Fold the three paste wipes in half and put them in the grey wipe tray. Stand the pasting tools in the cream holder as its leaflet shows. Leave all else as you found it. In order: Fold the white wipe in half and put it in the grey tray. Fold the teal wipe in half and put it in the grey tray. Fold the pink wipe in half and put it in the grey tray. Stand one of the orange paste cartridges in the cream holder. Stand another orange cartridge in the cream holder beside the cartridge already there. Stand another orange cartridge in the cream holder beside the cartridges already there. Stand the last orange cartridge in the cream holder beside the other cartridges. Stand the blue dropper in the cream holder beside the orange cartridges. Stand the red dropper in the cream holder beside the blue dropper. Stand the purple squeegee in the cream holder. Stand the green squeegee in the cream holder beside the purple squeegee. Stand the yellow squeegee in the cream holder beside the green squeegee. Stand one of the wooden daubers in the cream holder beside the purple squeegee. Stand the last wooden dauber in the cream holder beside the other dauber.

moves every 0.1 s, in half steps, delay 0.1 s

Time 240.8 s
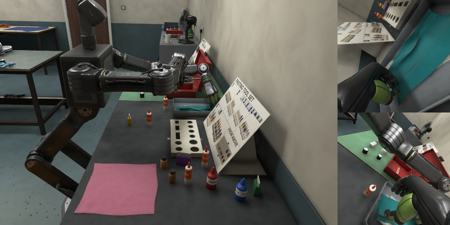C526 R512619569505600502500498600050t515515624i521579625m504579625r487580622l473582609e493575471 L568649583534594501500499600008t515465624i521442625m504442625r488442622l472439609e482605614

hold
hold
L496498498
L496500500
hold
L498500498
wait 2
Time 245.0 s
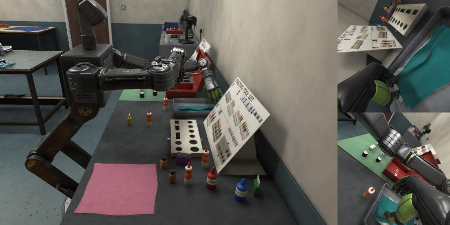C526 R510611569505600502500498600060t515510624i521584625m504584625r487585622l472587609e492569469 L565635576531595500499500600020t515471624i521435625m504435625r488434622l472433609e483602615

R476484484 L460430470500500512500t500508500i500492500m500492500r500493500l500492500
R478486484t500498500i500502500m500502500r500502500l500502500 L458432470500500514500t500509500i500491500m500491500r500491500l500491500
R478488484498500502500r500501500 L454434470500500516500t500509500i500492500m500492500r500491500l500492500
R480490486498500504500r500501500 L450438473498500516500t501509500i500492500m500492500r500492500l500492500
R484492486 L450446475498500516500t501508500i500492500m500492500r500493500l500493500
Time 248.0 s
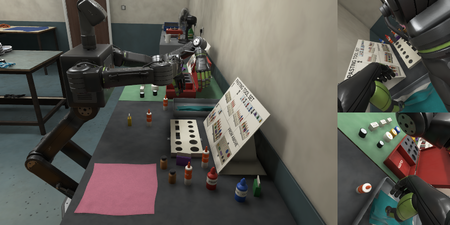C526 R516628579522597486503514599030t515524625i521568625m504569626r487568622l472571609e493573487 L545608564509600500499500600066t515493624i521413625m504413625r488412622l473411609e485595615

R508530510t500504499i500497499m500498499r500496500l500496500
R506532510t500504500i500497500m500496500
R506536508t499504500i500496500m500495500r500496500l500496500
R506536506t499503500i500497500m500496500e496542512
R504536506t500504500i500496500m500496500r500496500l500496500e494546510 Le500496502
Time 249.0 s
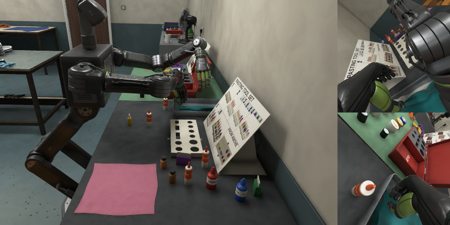C526 R520646583522596485503514599010t516535623i521560625m504560625r487559622l473561609e491587493 L545609564509600500500500600066t515493624i521413625m504413625r488412622l473411609e485594615

Rt499500500i500499500m500499500
Rt500502500i500499500m500499500
Rt500496501i500502500m500501500
Rt501504499i500498499m500499499
Rt500497502i500501501m500500501
Rt500497501m500500501
hold
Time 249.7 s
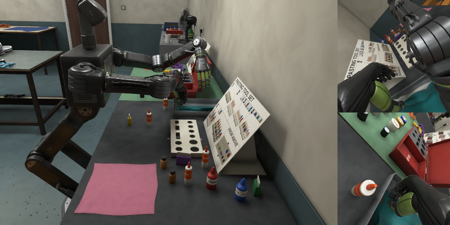C526 R520647583523596486503514599007t515537624i521558625m504558625r487559622l473560609e491588493 L545609564509600500499500600066t515493624i521413625m504413625r488412622l473411609e485594615

R498498498
R498500498
hold
R498500498
R498500498
R496502498
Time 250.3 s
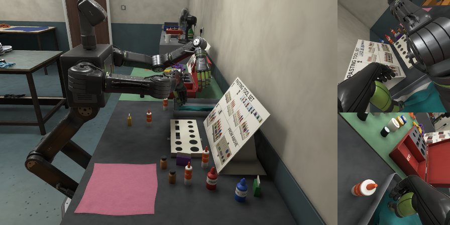C526 R520648583523596486503514599008t515535624i521558626m504558625r487559622l473560609e491588493 L545609564509600500500500600066t515493624i521413625m504413625r488412622l473411609e485594615

hold
R498500498
R498500498
R498500498
R498500498
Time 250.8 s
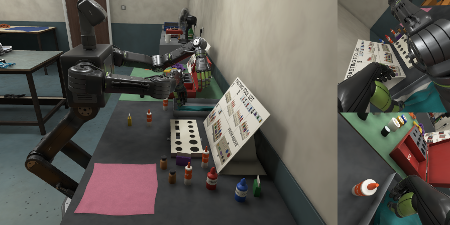C526 R520648583523596486503514599008t515535624i521558626m504558625r487559622l473560609e491589493 L545609564509600500500500600066t515493624i521413625m504413625r488412622l473411609e485594615

R498502498
hold
R498500498
R498500496
R498500494
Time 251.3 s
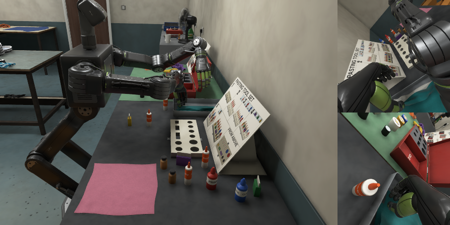C526 R520649583523596486503514599008t515535624i521558626m504558625r487559622l473560609e491589493 L545609564509600500500500600066t515493624i521413625m504413625r488412622l473411609e485594615

R498500492
R498500492
R498502492
R498502492
R500502490
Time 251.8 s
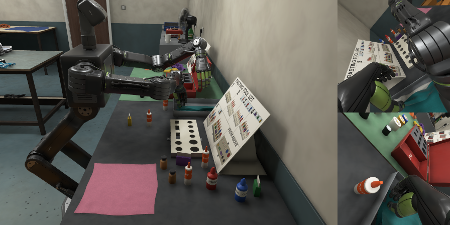C526 R520650582523596486503514599009t515535624i521559626m504558625r487559622l473560609e491590492 L545609564509600500499500600066t515493624i521413625m504413625r488412622l473411609e485594615

R500502488
R500502488i500498499
R498502488
R498502490
R498500490500500500500
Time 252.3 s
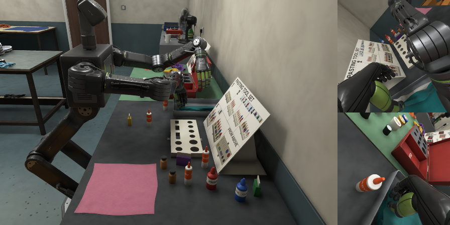C526 R520650581523596486503514599008t515535624i521559625m504558625r487559622l473560609e491590490 L545609564509600500499500600066t515493624i521413625m504413625r488412622l473411609e485594615

R500500490
R500500490
R498500490i500498499
R498500490i500498500
hold
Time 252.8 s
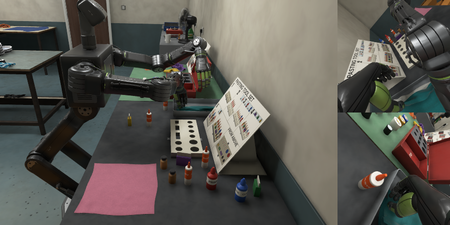C526 R520650579522596486503514599008t515535624i521558625m504558625r487559622l473560609e491590488 L545609564509600500500500600066t515493624i521413625m504413625r488412622l473411609e485594615

hold
hold
hold
R498482496
R498462494t500497500i500502499m500503500r500502500l500503500
R496440496502500502500i500503500
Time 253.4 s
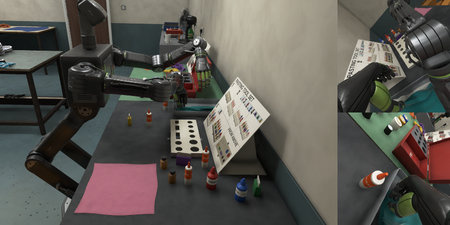C526 R520647578522596486503514599008t515535624i521557625m504558625r487559622l473561609e492588487 L545609564509600500499500600066t515493624i521413625m504413625r488412622l473411609e485594615

R492428494506500506500t500494500i500507500m500506500r500506500l500506500
R486420486510498510500t500493500i500509500m500507500r500508500l500507500
R480418480512498514500i500506500r500506500e506472468
R476422476512498516500t500490500i500510500m500510500r500510500l500510500
R472426474510498514500t500495500i500505500m500505500r500505500l500505500
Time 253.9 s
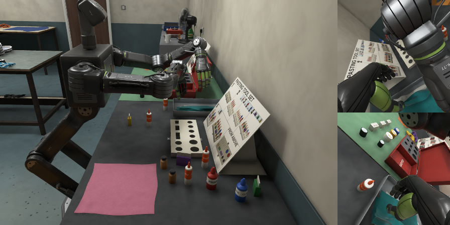C526 R517630576516598492501507600024t515528624i521566625m504566625r487567622l473569609e493582482 L545609564509600500499500600066t515493624i521413625m504413625r488412622l473411609e485594615

R468432470508500512500t500488500i500511500m500511500r500511500l500511500
R464436466506500512500t500495500i500505500m500505500r500504500l500505500
R462444464504500510500t500488500i500511500m500511500r500511500l500509500
R462452464502500508500t500496500i500504500m500504500r500504500l500504500
R466464470t500491500i500509500m500509500r500509500l500509499
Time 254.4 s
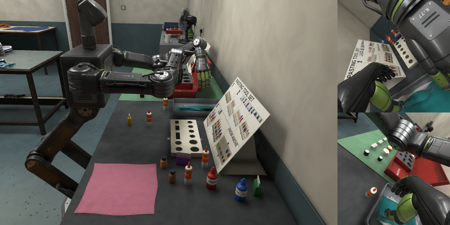C526 R508613569505600500500500600048t515515624i521578625m504579625r487579622l473581610e493577471 L545609564509600500500500600066t515493624i521413625m504413625r488412622l473411609e485594615

R472472476500498504500
R484486486
R494494494500500502500l500501500
hold
hold
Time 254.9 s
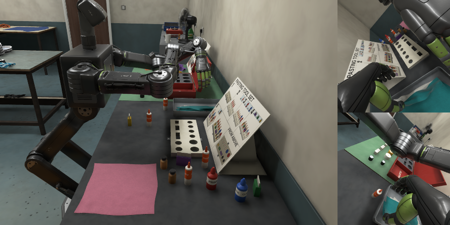C526 R503607564502600500500500600066t515507624i521587625m504587625r487588622l472590609e492575466 L545609564509600500499500600066t515493624i521413625m504413625r488412622l473411609e485594615

hold
B496494500
B490482500
B484470499
B478459499
B473451499
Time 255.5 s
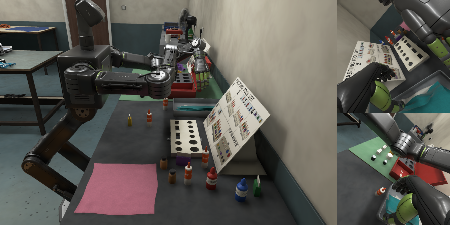C526 R500608558501600500500500600066t515507624i521587625m504587625r487588622l472590609e489575459 L542609558509600499499501600066t515493624i521413625m504413625r488412622l473411609e481594608

B471447499
B470447498
B471450498
B475455499
B480462499
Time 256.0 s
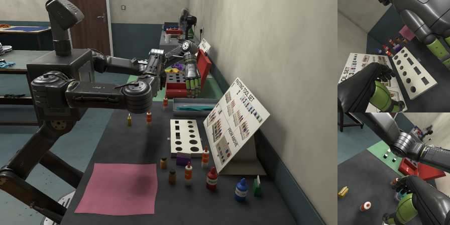C526 R483607526502600501500499600066t515507624i521587625m504587625r487588622l472590609e471575426 L525608525509600500500500600066t515493624i521413625m504413625r488412622l473411609e464594576

B485473500
B491485500
hold
hold
B500500500
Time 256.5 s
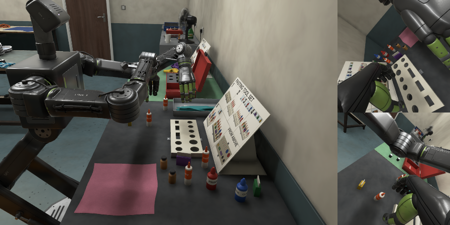C526 R478607516502600501500499600066t515507624i521587625m504587625r487588622l472590609e467575419 L520608515509600500500500600066t515493624i521413625m504413625r488412622l473411609e460594568

B499497500
B498496500
B497495500
B497494499
B497494500
